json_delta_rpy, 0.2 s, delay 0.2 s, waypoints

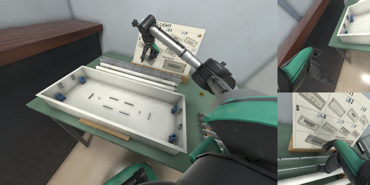R 611 -416 144, 14 12 -98, 18 -98 -10, 58, tips 15 10 125, 23 83 126, 6 83 125, -10 40 66, -21 39 60. L 461 285 141, 0 0 -100, -100 0 0, 96, tips 15 12 123, 21 -106 124, 4 -106 125, -13 -107 122, -28 -104 102. Base. Head -32 37. Camera 151 -46 427, 56 -42 -72, -52 -85 9

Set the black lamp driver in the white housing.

{"right": {"position": {"x": -65.5, "y": -77.1, "z": -0.2}, "rotation": {"roll": 1.1, "pitch": 4.0, "yaw": -11.0}, "grip": 0.61, "thumb": {"thumb_x": 0.0, "thumb_y": -0.9, "thumb_z": 0.1}, "index": {"index_x": 0.0, "index_y": 0.1, "index_z": 0.0}, "middle": {"middle_x": 0.2, "middle_y": -0.1, "middle_z": 0.2}, "ring": {"ring_x": -0.1, "ring_y": 0.0, "ring_z": 0.2}, "little": {"little_x": 0.3, "little_y": 0.0, "little_z": 0.1}}, "left": {"position": {"x": 0.4, "y": 0.0, "z": -0.4}}, "head": {"pan": 0.1, "tilt": 0.1}}
